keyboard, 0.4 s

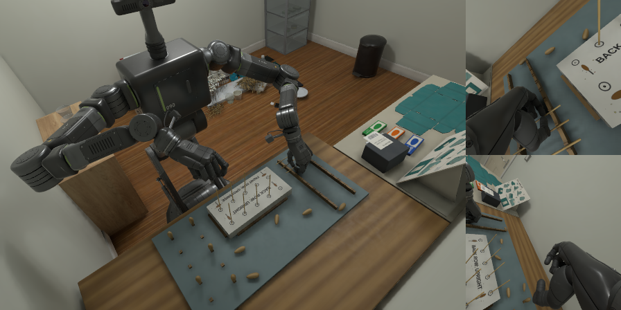R -113 580 465, 24 94 -23, 93 -29 -22, 19, tips 16 23 106, 17 70 107, 6 44 74, -10 40 66, -21 39 59. L 165 856 714, -10 98 14, -58 -17 79, 0, tips 18 -38 106, 19 -54 108, 6 -43 74, -10 -40 66, -22 -39 60. Base. Camera 878, -7 72 69, 100 10 0

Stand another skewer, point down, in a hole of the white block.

L> r7 thumb 0 -1 0 index 0 2 -1 middle 0 0 -1
